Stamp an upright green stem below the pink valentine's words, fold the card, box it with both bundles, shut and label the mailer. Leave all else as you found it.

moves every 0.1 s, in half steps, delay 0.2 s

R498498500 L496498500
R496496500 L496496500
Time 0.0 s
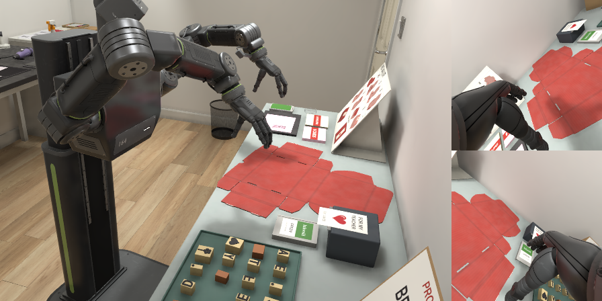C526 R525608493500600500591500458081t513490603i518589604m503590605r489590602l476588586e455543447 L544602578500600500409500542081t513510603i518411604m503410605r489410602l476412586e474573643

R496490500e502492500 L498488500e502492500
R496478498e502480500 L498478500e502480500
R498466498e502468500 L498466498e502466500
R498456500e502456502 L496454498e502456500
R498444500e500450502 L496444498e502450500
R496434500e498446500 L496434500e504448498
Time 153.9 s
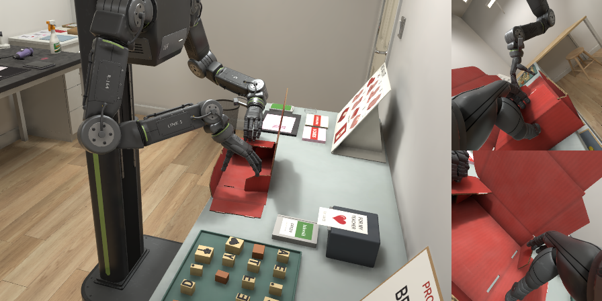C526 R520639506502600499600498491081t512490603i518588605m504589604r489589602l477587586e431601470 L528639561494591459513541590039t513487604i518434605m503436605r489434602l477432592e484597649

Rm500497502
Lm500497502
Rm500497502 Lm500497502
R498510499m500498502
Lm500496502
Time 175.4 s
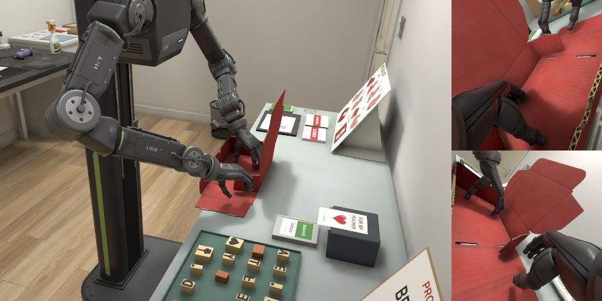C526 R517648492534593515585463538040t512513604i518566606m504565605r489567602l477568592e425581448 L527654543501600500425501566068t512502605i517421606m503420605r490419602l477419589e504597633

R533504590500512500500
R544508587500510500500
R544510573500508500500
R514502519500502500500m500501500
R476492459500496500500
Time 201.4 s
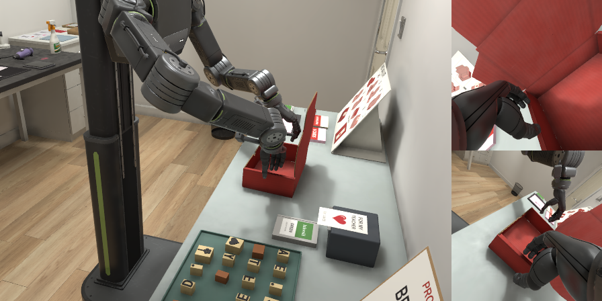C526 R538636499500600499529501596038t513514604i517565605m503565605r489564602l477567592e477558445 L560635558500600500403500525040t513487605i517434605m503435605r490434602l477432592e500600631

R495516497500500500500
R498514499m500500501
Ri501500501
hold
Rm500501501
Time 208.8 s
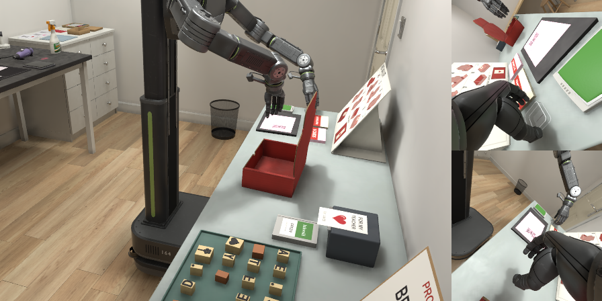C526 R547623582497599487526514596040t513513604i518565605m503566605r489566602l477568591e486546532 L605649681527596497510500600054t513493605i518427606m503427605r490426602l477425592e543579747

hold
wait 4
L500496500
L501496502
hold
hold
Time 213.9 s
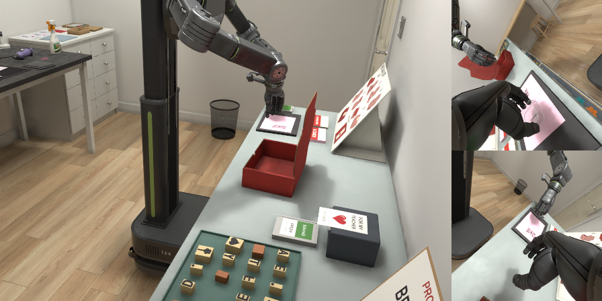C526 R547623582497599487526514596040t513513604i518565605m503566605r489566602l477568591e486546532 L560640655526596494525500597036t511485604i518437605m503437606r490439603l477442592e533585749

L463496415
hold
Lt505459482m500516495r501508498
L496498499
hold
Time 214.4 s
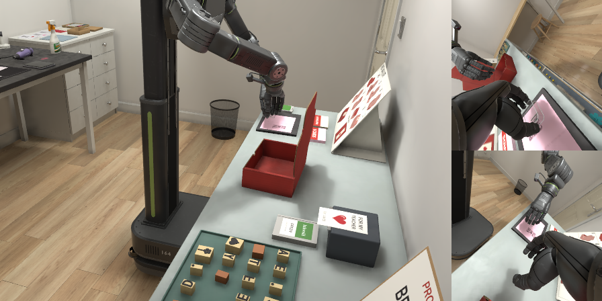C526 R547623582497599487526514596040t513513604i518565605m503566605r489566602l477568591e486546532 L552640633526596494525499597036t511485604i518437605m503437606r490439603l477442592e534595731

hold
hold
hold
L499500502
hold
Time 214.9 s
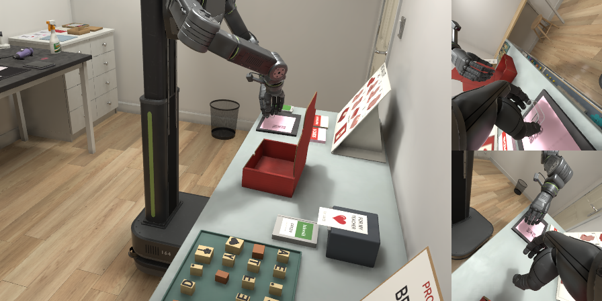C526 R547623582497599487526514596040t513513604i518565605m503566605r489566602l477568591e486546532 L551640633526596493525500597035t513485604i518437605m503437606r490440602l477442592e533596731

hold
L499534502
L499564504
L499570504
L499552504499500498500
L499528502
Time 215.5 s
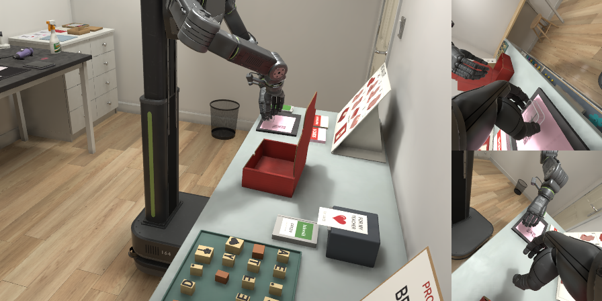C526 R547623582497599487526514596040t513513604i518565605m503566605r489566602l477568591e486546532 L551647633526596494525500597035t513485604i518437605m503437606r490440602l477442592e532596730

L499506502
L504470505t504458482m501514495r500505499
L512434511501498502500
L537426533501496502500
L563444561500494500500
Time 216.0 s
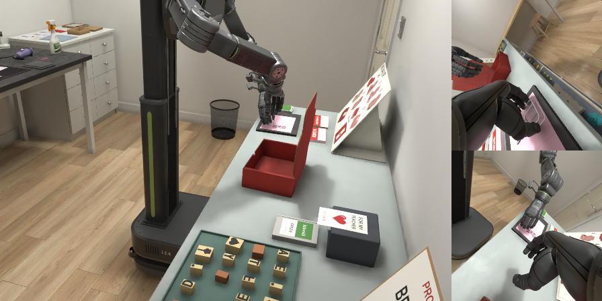C526 R547623582497599487526514596040t513513604i518565605m503566605r489566602l477568591e486546532 L552648633527596493525500597035t513486604i518438605m503438605r490441602l477442592e531597730

L583472580500492500500
L596488589500492500500
L601498590500492500500
L602498589500492500500
L601500590500492500500
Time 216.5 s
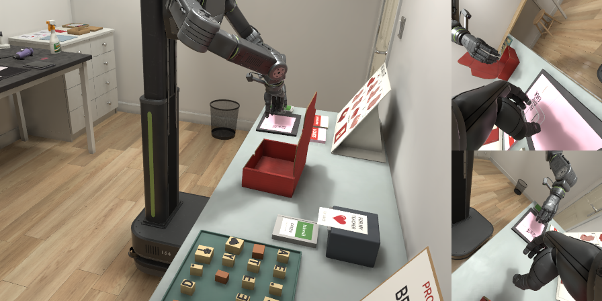C526 R547623582497599487526514596040t513513604i518565605m503566605r489566602l477568591e486546532 L566640647527596494521500598035t513486604i518438605m503438605r490441602l477442592e536589740

L601500592500490500500
L601500592499490498500
L601500592499490498500
L601500590501490498500
L598506588502490499500
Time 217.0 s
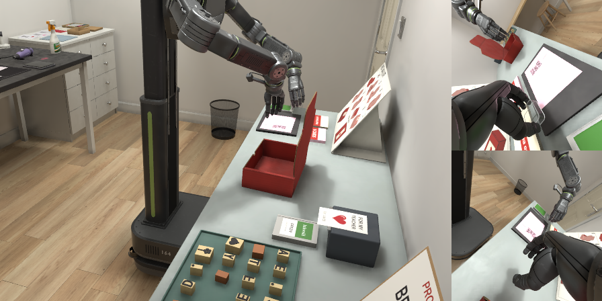C526 R547623582497599487526514596040t513513604i518565605m503566605r489566602l477568591e486546532 L587640665527596496515500599035t513486604i518438605m503438605r490441602l477442592e540580748

L582532574
L562560555500494500500
L535570534
L515562516
L502540506
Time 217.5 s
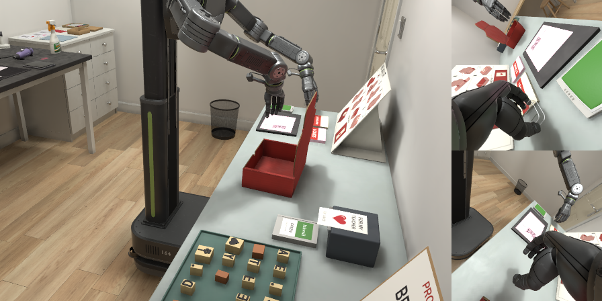C526 R547623582497599487526514596040t513513604i518565605m503566605r489566602l477568591e486546532 L605646681527596497510500600035t513486604i518438605m503438605r490441602l477442592e542578748

hold
hold
hold
hold
Lt501467490i499519495m501511497r500504499
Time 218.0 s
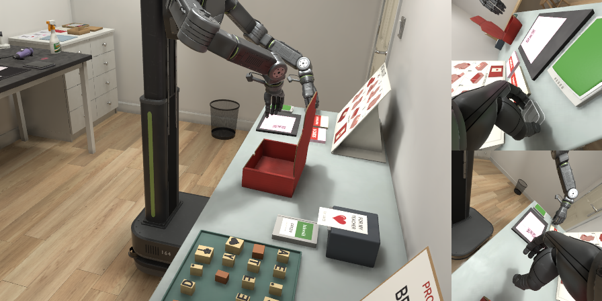C526 R546623582497599487526514596040t513513604i518565605m503566605r489566602l477568591e486546532 L606652682528596498509500600035t513486604i518438605m503438605r490441602l477442592e542582745

Lt500488498i499507499m500504499r500501500
Lt500501500i500499500m500499500r500499500l500499500
Lt500501500i500499500m500499500r500498500l500498500
L498504501t500501500i500498500m500498500r500497500l500497500
Lt500502500i500498500m500498500r500497500l500497500
Lt500505500i500495500m500495500r500494500l500493500
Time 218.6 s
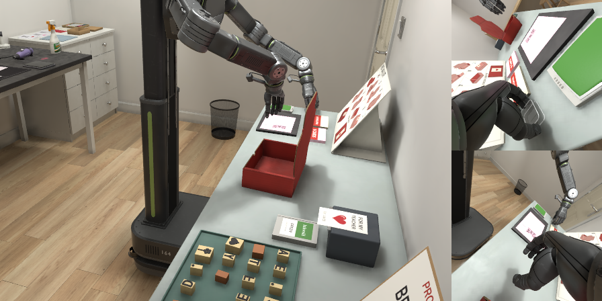C526 R547623582497599487526514596040t513513604i518565605m503566605r489566602l477568591e486546532 L606652682528596498509500600040t513488604i518436606m504436606r490440602l477441592e542582744

Lt500508500i500491500m500490500r500489501l500489500
Lt500505500i500493500m500493500r500489500
Lt500501500i500498500m500498500r500495500
Ll500497500
Lt500498500m500502500
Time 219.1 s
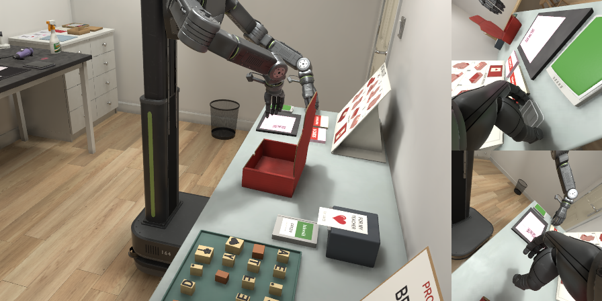C526 R547623582497599487526514596040t513513604i518565605m503566605r489566602l477568591e486546532 L606653682527596498509500600056t513495604i518427606m503426606r490429602l477429592e542582744

hold
hold
hold
L498474501
L498450501
L498430501
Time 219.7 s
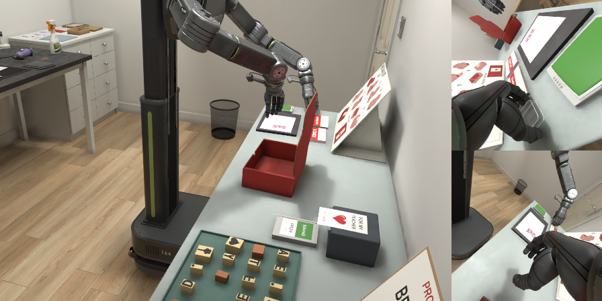C526 R547623582497599487526514596040t513513604i518565605m503566605r489566602l477568591e486546532 L606653682527596498509500600053t513493604i518428606m504428606r490428602l477426592e542582744

R500502506 L489428499501502502500
R510524535498500501500 L455448490507506509500
R521546567 L417474478516512518500
R528564590496500501500 L387494470522514525500
R533572601496500501500 L376502467525516528500
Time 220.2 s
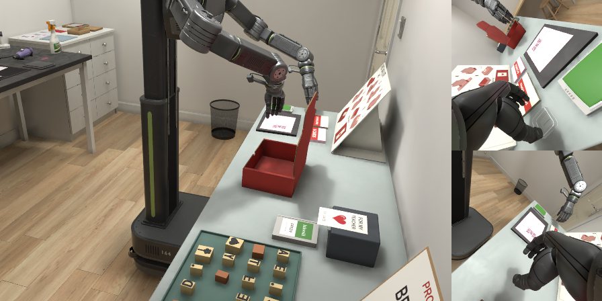C526 R548625585496599486526514596040t513513604i518565605m503566605r489566602l477568591e487547532 L602641681525597499511498599053t513493604i518428606m504428606r490428602l477426592e542577750

R532574605 L370506466527516528500
R531570601498500499500 L374506467524516526500
R521550573498500499500 L408504476518512520500
R510526541
hold
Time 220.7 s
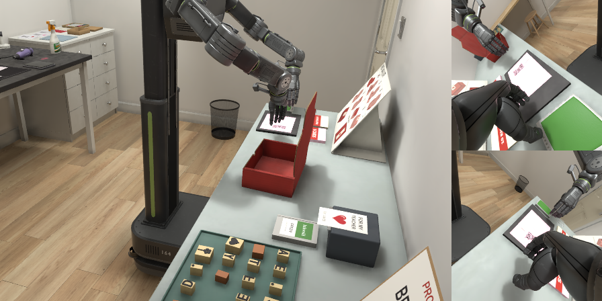C526 R554640605495599484525517595040t513513604i518565605m503566605r489566602l477568591e504557542 L577642675508599514523484596053t513493604i518428606m504428606r490428602l477426592e542577750

R499502504
hold
hold
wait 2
L498498499
hold
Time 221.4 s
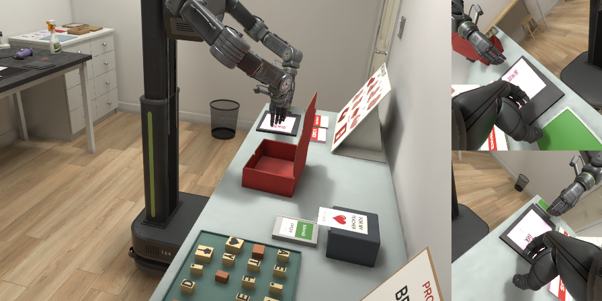C526 R555642608496599483526517595040t513513604i518565605m503566605r489566602l477568591e508560546 L573642674505598517526482595053t513493604i518428606m504428606r490428602l477426592e542577749

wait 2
R502528516 L494528485t500497500i500501500m500503500r500503500l500502500e505512482
R506554529e526530532 L489554476t500495500i500503500m500505500r500505500l500504500
R506560527e526532534 L489560476t500495500i500504500m500505500r500505500l500504500
R503548518 L494546485t500496500i500504500r500504500l500503500
R501526512 L495526489t499500500i500500499
R499512513 L495512489t500493499i500503499m500503499
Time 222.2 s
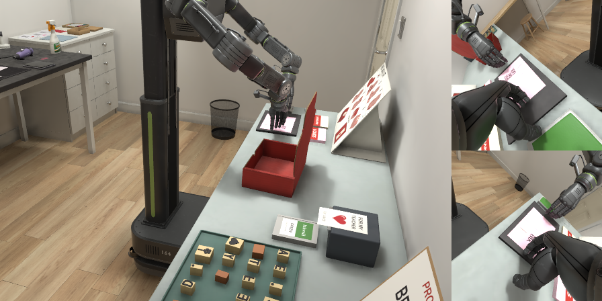C526 R556648611495598483526517595040t513513604i518565605m503566605r489566602l477568591e511564549 L572648671505598517526482595045t513489604i518430606m504433606r490432602l477430592e542580746

R500506515 L495508489t501485498i499506500m500504499
R502504514i500504501m500501501 L494506487t500500501i500499501m500498500
R502504516i501506501 L494506487t500505501m500496501
R504502520i501508502m500504502 L494504485i500493501m500495501
R503502524i501510502 L492502479500500500500i500490502m500494502
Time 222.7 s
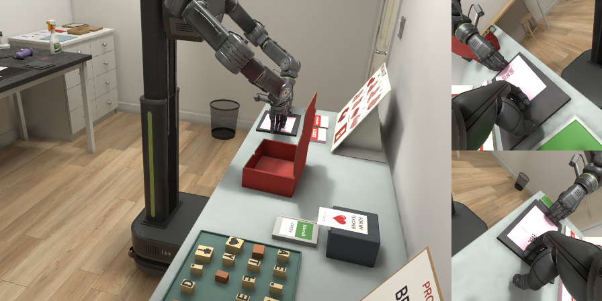C526 R557651614496599484526517595036t513513604i517560604m503563604r489566602l477568591e512565552 L571651668505599516526483595028t513479604i517440604m504438604r490434602l477432592e542582743

R504500528502500499500i500511502m500506502 L490502474498500501500i500488502m500493502
R506498529504500499500i500514501m500508502 L489500470496500501500i500486502m499491502
R507498531506500498500i500515501m500509502 L489498468494500502500i500486501m499491502
R507496531508500498500i501514500 L489498468492500502500i500485500m500491501
R507494533510500497500i501513500m500508501 L489496470492500502500i501487500m500492501
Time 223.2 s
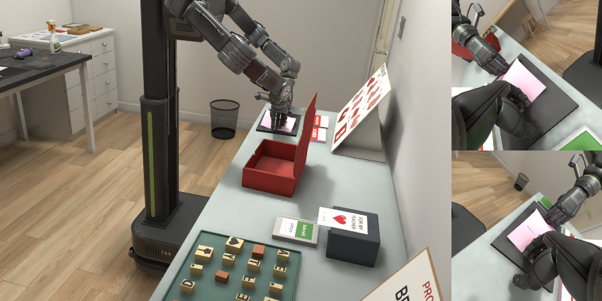C526 R558651618496599484526516595036t513513604i518560605m504562605r489566602l477568591e514566554 L570651664505599516526484595035t513486605i517440605m503438605r490434602l477432592e543583741

R507494531508500498500 L489494470492500502500
R506492529508500498500 L489492470492500502500
R506490527508500498500i500501499m500502500 L490490472492500502500i500497500m500498501
R504486522508500498500i499494500 L493486481492500502500i500503500m500499500
R495478491i499492500m499500500 L504474520i500508500m501500500
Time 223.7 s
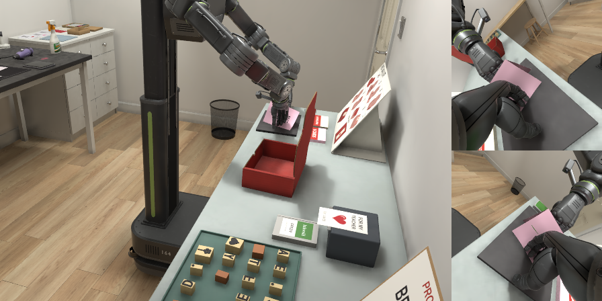C526 R560650624497599490526511596046t513513604i518575606m503569606r489566602l477568591e515568556 L569650658503599510526489596045t513486605i518426606m503430606r490434602l477432592e543585738

R486464458506500498500i499493500 L515458560494500502500m500501500
R482442445506500498500i500496500m500499499e464460446 L523438589494500502500i500505500m500502500
R481424449508500498500m501497499e461452444 L525422595492500502500m500503500
R485410461510500497500e465450450 L525414595490502503500m500503499
R487410468510500497500m500498500 L523414589490502503500
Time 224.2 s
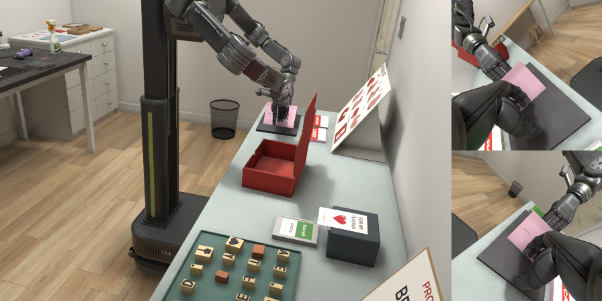C526 R559644622499600494526506596042t513513604i517567605m503569606r489566602l477568591e512565551 L570644663502600506526494596042t513487605i518433606m503431606r490434602l477432592e542582745

R492434479 L516438564
L508464535
R497486497502500501500
hold
hold
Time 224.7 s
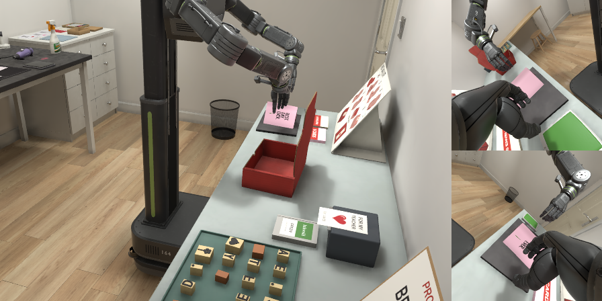C526 R557630616501600500526500596040t513513604i518566605m503566605r489566602l477568591e506557543 L574630678501600500527500596040t513487605i518434606m503434605r490434602l477432592e539571758

hold
R506498513t500505500i500495500m500495500r500495500l500494500 L503496512496484499500
R512496528 L507494523493468498500
R520494540i500495500m500495500r500495500 L509492531491458496500
R521492546t500502500i500498500m500499500 L510490535490454495500
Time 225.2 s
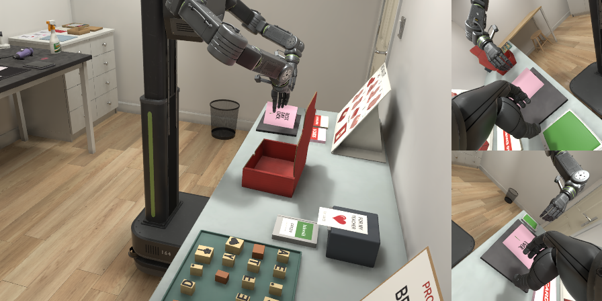C526 R557629616500600500526500596038t513514604i518565605m503565605r489565602l477567591e506557543 L574629679501600500525500597040t513487605i518434606m503434605r490434602l477432592e539570758

R521492546499502498500t501513497i500493498m500497499 L512490534488452495500
R521492544t500499500i500499500m500499500 L510490535488452495500
R521492544t500507498i500495499m500497499 L509490533488452495500
R521492544t499495502i500503501m500500501 L509490533488452495500
R521492544 L509488533488452495500
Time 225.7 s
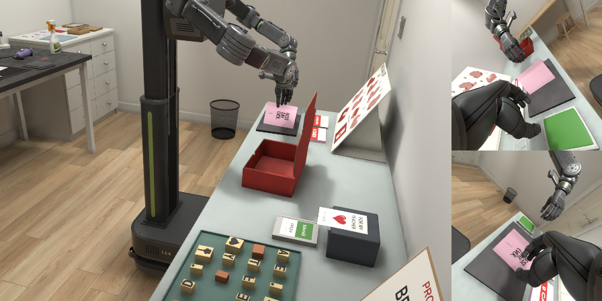C526 R562628625500600500527500596022t513524603i518557604m503559605r489560602l477562591e513558548 L577627685505600493493507599040t513487605i518434606m503434605r490434602l477432592e531565767

R518494543 L511488532490452495500
R515500539500502500500t500499500 L509490533490452495500
R512508536 L509490531488454495500
R512514534e523508531 L508488529488454495500
R509516531e523508531 L509488531488454495500
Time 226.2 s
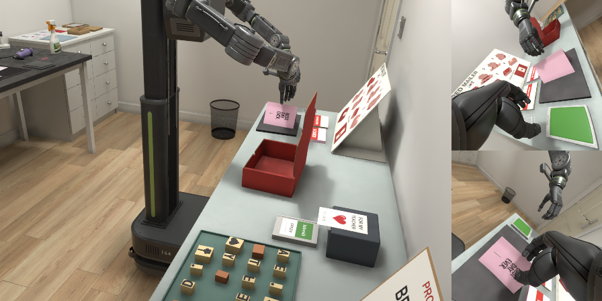C526 R566627634500600500527500596028t512519605i518560605m503559606r489560602l477562591e519560555 L580625692511599489460515590040t513487605i518434606m503434605r490434602l477432592e525558773

R508518527 L508490529488452495500
R504518522 L509490531490452495500
R501520512 L509490531490450495500
R499522504 L511490532490450493500
R498524501 L511490532490450493500
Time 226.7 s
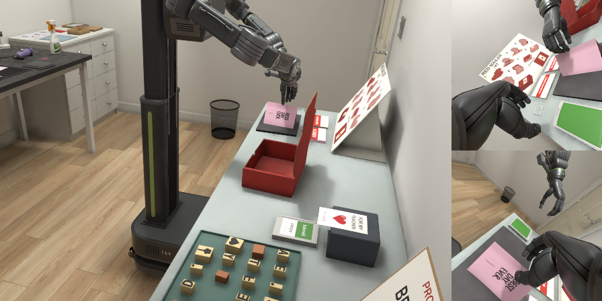C526 R569630640500600500528500596027t512519604i518560605m503559606r489560602l477562591e523562561 L582623699519597486433523571040t513487605i518434606m503434605r490434602l477432592e518557777

R498522499 L511490532490454495500
R498516499 L507492523493466496500e460536493
L502496514e479520493
hold
hold
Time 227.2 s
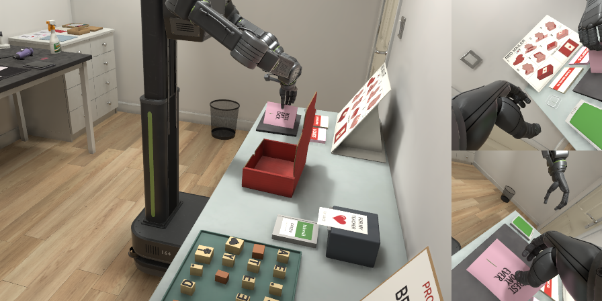C526 R569635641500600500528500596027t512519604i518560605m503559606r489560602l477562591e523564562 L585621705527595486415530544040t513487605i518434606m503434605r490434602l477432592e506566776

hold
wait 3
L497498497
hold
hold
hold
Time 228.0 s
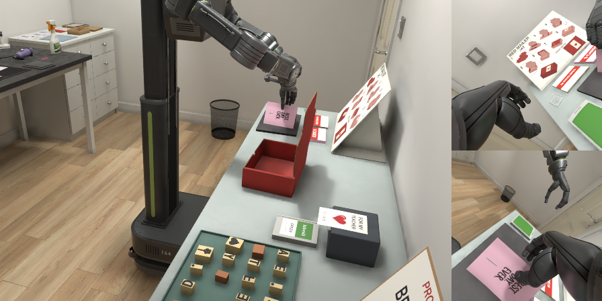C526 R569635641500600500528500596027t512519604i518560605m503559606r489560602l477562591e523564563 L585622706528595486414531541040t513487605i518434606m503434605r490434602l477432592e505567776

Rt501507500i500494500m500494500r500494500l500496500
Rt502517499i500491500m500489500r500490501
Ri500490500m500489499r500490500
Ri500489498m500490498r500492499
Ri500490497
hold
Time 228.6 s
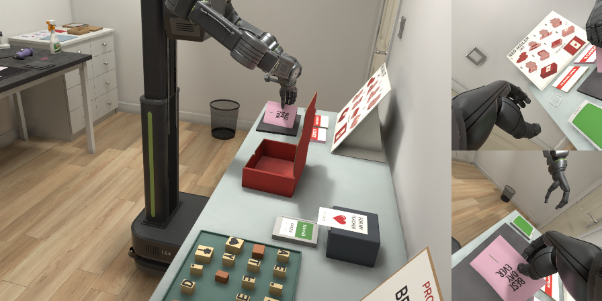C526 R569635641500600500528500596004t514533604i518550606m503549606r489550603l477559591e523564563 L585622706528595486414531541040t513487605i518434606m503434605r490434602l477432592e505567776

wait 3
R498490499
R498478499
R497462497
R496448495
R496438493i499496499
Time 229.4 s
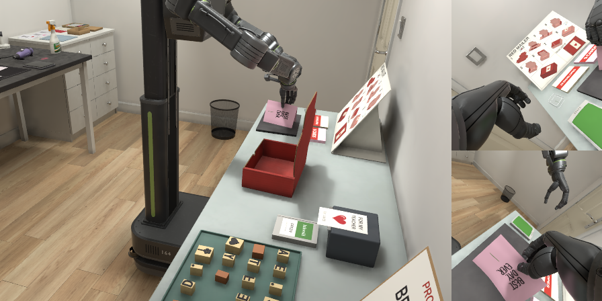C526 R569634641500600500528500596001t514533605i518546604m503546605r489547602l477558591e523564562 L585622706528595486414531541040t513487605i518434606m503434605r490434602l477432592e505567776

R496436493
R496454495
R496474495
hold
hold
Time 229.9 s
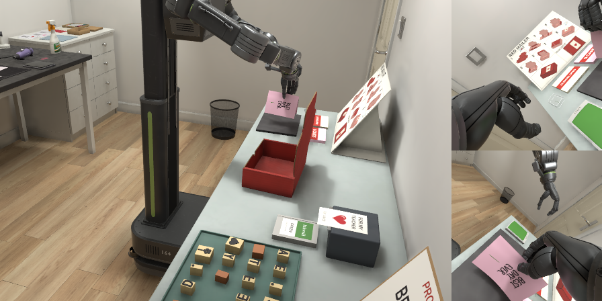C526 R569623640500600500528500596000t514532605i518545605m503545605r489547602l477558591e523558559 L585621706528595486414531541040t513487605i518434606m503434605r490434602l477432592e505567776

hold
hold
R501490458
R505482415498498501500
R509478379 L496496499
R508476367496498501500e451472443
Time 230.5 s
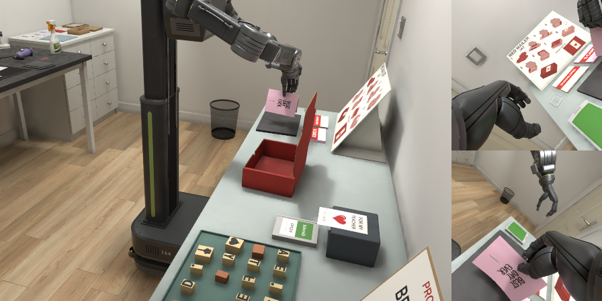C526 R569622638500600500528500596000t514532605i517545605m503545605r489547602l477558591e522558557 L585622706528595486414531541040t513487605i518434606m503434605r490434602l477432592e505567776

R507476365
R505476365494500502500
R497480366494500502500 L498500501
R489484368492500502500
R481488366493500504500
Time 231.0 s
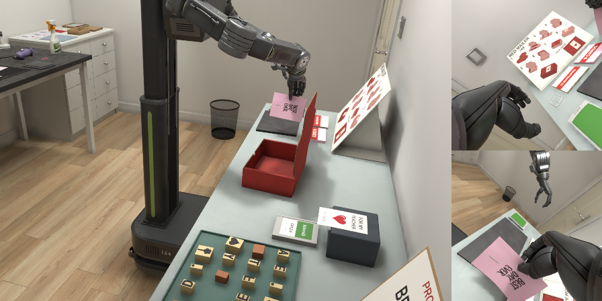C526 R571617612500600498527502596000t514532605i517545605m503545605r489547602l477558591e512553546 L585621706528595486414531541040t513487605i518434606m503434605r490434602l477432592e505567776

R474492366493500504500
R472492366490500503500
R469494369488500503500
R465496371487500504500
R461498372483500505500
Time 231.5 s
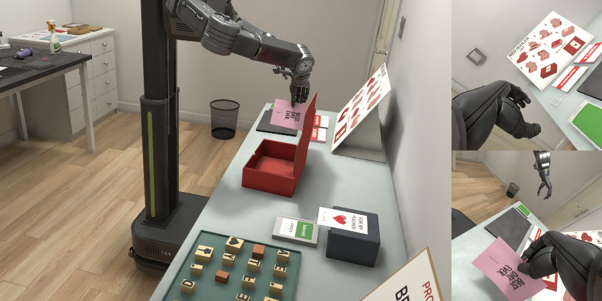C526 R568615585498600493527507596000t514532605i517545605m503545605r489547602l477558591e500549537 L585621706528595486414531541040t513487605i518434606m503434605r490434602l477432592e505567776

R459500372481500505500
R457500373479500506500
R456500373477500509500
R456500373477500509500
R456502375477500507500e473482491
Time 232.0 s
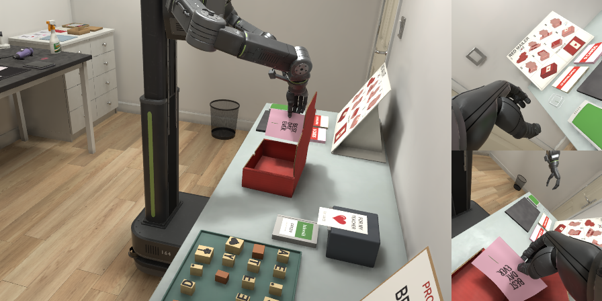C526 R561614558496598482526518595000t514532605i517545605m503545605r489547602l477558591e489546533 L585621705528595486414531541040t513487605i518434606m503434605r490434602l477432592e505567776

R457506377477500507500
R462530394475500507500
R467556414471500508500
R478582444471500508500
R487594468471500508500
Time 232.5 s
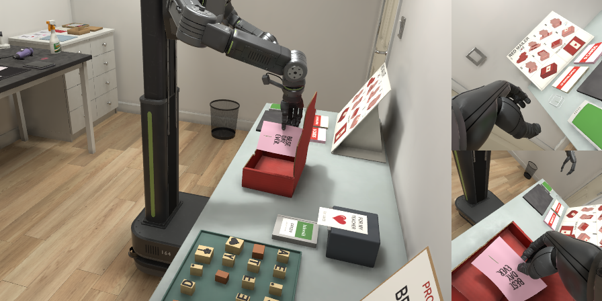C526 R553616531491594467525534591000t514532605i517545605m503545605r489547602l477558591e484543531 L585621705528595486414531541040t513487605i518434606m503434605r490434602l477432592e505567776

R496590495475500507500
R504578515479498506500
R512558536482498503500
R516542549482498503500
R518536557484500502500
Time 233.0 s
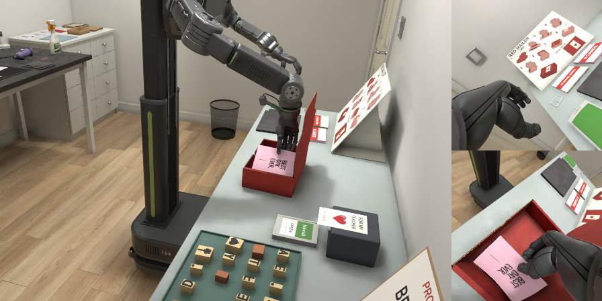C526 R550633524486586451523551583000t514532605i517545605m503545605r489547602l477558591e489549533 L585621705528595487414531541040t513487605i518434606m503434605r490434602l477432592e505567776

R518538557485500504500
R517544551487500504500
R515546544487500504500
R508534529
hold
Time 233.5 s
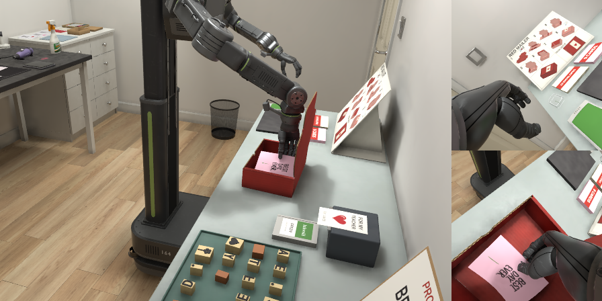C526 R554642534484579441521561577000t514533605i517545605m503545604r489547602l477558591e496553537 L585621705528595487414531541040t513487605i518434606m503434605r490434602l477432592e505567776

R500506506
hold
hold
hold
Rt499493500i500508501m500508501r500505500l500496500 L502502493501498502500t500506500i500495500m500495500r500494500l500495500
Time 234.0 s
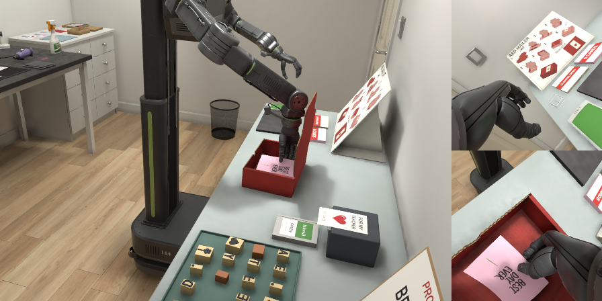C526 R555646538483577438520564574000t514533605i517545605m503545605r489547602l477558591e500556539 L585621705528595486414531541040t513487605i518434606m503434605r490434602l477432592e505567776

Rt499486500i500515501m501516501r500511500l500501500 L508506485t500511500i500489500m500489500r500489500l500493499
R498498501t499479499i500522500m501522500r500515500l500508500 L513506480503496503500t500516500i500485500m500485500r500485500l500490497
Rt499486499i500513499m500512499r500510500 L512508478503496503500t500517499i500484499m500483500r500484500l500488496
Rt500495500i500504500m500503500r500506500 L512508476501496504500t500513498i500488498m500487500r500486500l499490496
Ri500498500e504492501 L510508476501496504500i500493498r500492500
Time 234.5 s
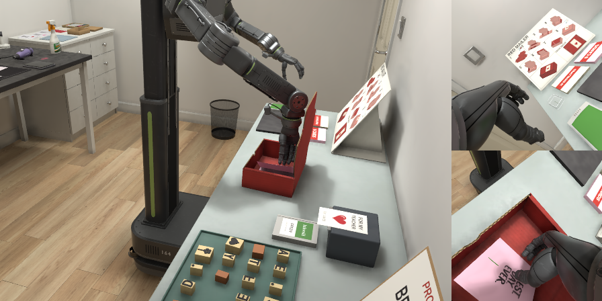C526 R555646538483577438520564574034t513517604i517563605m504564605r489560602l477562592e500556539 L587622703527596488413529540067t513500605i518421606m503421605r490421602l477422590e507569774

Re517480501 L508504483t500503499l499496498
Rt500501500e526468503
Re533460505 Ll500498499
R499498502e538454510
Re541456513
